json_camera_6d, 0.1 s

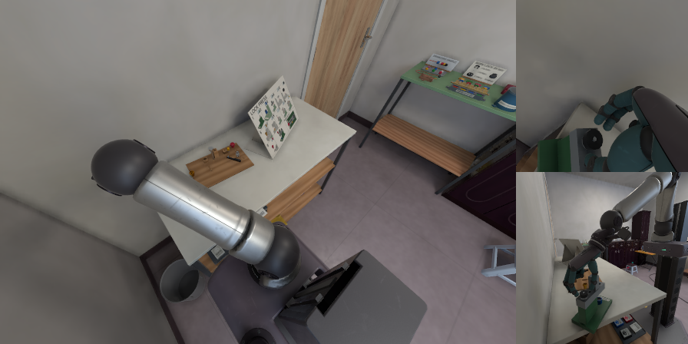R -531 18 823, -1 60 80, -71 -57 42, 38, tips 15 20 124, 23 73 125, 6 73 125, -10 40 66, -21 39 59. Base. Camera 805, 0 -60 -80
{"arm": {"position": [-0.531, 0.018, 0.823], "rotation": [-0.709, 0.562, -0.425, -0.705, -0.573, 0.418], "gripper": 0.038, "thumb": [0.015, 0.020, 0.124], "index": [0.023, 0.073, 0.125], "middle": [0.006, 0.073, 0.125], "ring": [-0.010, 0.040, 0.066], "little": [-0.021, 0.039, 0.059]}, "base": [0.000, 0.000, 0.000]}

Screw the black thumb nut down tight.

{"arm": {"position": [-0.531, 0.025, 0.831], "rotation": [-0.710, 0.562, -0.425, -0.705, -0.573, 0.419], "gripper": 0.038, "thumb": [0.015, 0.020, 0.124], "index": [0.023, 0.073, 0.125], "middle": [0.006, 0.074, 0.125], "ring": [-0.010, 0.040, 0.066], "little": [-0.021, 0.040, 0.059]}, "base": [0.000, 0.000, 0.000]}
